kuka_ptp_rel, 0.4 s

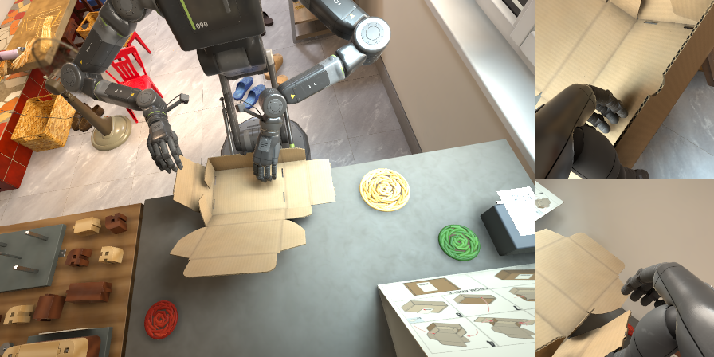R joints 24 61 -55 132 -33 -45 86, 455 -169 143, 69 21 -70, 67 20 72, 75, tips 14 0 124, 21 90 126, 4 90 125, -12 90 122, -27 90 109. L joints 65 39 -88 111 36 -60 54, 442 73 19, -4 2 -100, -88 47 4, 68, tips 15 -5 125, 20 -88 125, 3 -88 125, -13 -81 122, -28 -83 109. Torso joints 272. Base. Camera 920 167 802, -48 -11 -87, 10 98 -17

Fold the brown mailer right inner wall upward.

R: PTP_REL {A1 14.25, A2 -8.46, A3 -4.43, A4 0.04, A5 25.52, A6 -11.53, A7 -17.10}
R: GRIP(83.4)
R: SET_thumb({thumb_x 0.7, thumb_y -5.9, thumb_z -0.8})
R: SET_index({index_x 0.0, index_y 4.9, index_z 0.1})
R: SET_middle({middle_x 0.0, middle_y 4.9, middle_z -0.4})
R: SET_ring({ring_x 0.0, ring_y 3.9, ring_z 0.0})
R: SET_little({little_x -0.6, little_y 5.2, little_z -1.1})
L: PTP_REL {A1 1.13, A2 -0.86, A3 -0.06, A4 -1.04, A5 2.84, A6 -1.45, A7 -1.60}
L: GRIP(65.8)
